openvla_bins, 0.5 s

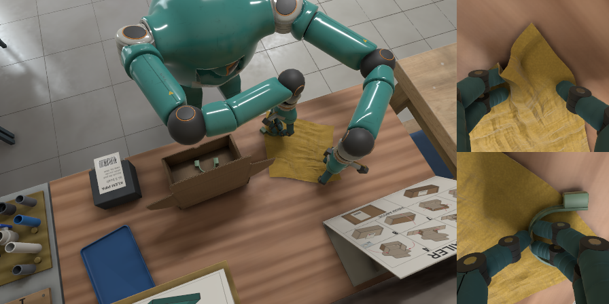R 173 -72 932, 3 47 88, -64 -66 38, 0, tips 0 -10 146, 12 8 145, -12 5 145. L 315 59 891, -1 35 94, -52 80 -31, 48, tips 0 33 145, 12 -31 146, -12 -33 146. Base. Camera 1646, 1 -36 -93

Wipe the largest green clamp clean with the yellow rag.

164 168 106 137 104 139 0 128 128 128 128 128 128 128 128 128 128 128 128 128 128 128 101 128 128 128 128 128 128 128 128 128 128 128 128
